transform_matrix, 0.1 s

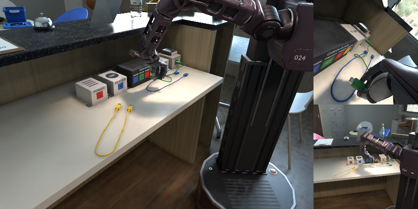R -75 -538 825, -10 0 -99, -82 56 9, 10, tips 13 28 105, 19 53 107, 3 49 105, -11 46 102, -23 45 92. Base. Camera 913 -531 1257, -86 0 -51, -2 100 4
matrix: -0.559 -0.823 -0.104 -0.075 -0.827 0.562 0.002 -0.538 0.057 0.087 -0.995 0.825; gripper: 0.010; thumb: 0.013 0.028 0.105; index: 0.019 0.053 0.107; middle: 0.003 0.049 0.105; ring: -0.011 0.046 0.102; little: -0.023 0.045 0.092
base: 0.000 0.000 0.000

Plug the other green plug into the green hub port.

matrix: -0.608 -0.787 -0.103 -0.082 -0.792 0.611 0.010 -0.547 0.055 0.088 -0.995 0.812; gripper: 0.000; thumb: 0.015 0.051 0.096; index: 0.017 0.037 0.101; middle: 0.003 0.044 0.103; ring: -0.010 0.043 0.102
